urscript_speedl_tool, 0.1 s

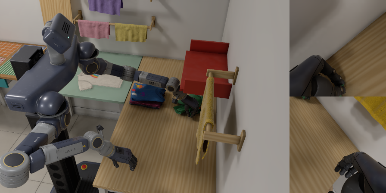R -98 1030 743, 0 100 0, 98 0 18, 46, tips 15 17 124, 21 77 126, 4 78 125, -13 78 122, -28 80 109. L 280 1142 1181, 7 100 -2, -97 8 25, 0, tips 16 -35 125, 21 -49 125, 8 -49 127, -13 -47 122, -28 -49 109. Base. Camera 1982, 0 64 77, 100 0 0

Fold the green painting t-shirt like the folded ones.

speedl(in_tool([0.000, 0.000, 0.000, 0.00, 0.00, 0.00]), a=5) # right
rq_move(133) # right
set_thumb([0.000, 0.000, 0.000]) # right
set_index([0.000, 0.000, 0.000]) # right
set_middle([0.000, 0.000, 0.000]) # right
set_ring([0.000, 0.000, 0.000]) # right
set_little([0.000, 0.000, 0.000]) # right
speedl(in_tool([0.102, 0.007, -0.028, 0.16, 0.00, 0.03]), a=5) # left
rq_move(255) # left
set_thumb([0.000, 0.000, 0.000]) # left
set_index([0.000, 0.000, 0.000]) # left
set_middle([0.000, 0.000, 0.000]) # left
set_ring([0.000, 0.000, 0.000]) # left
set_little([0.000, 0.000, 0.000]) # left
set_base([0.000, 0.000, 0.00])
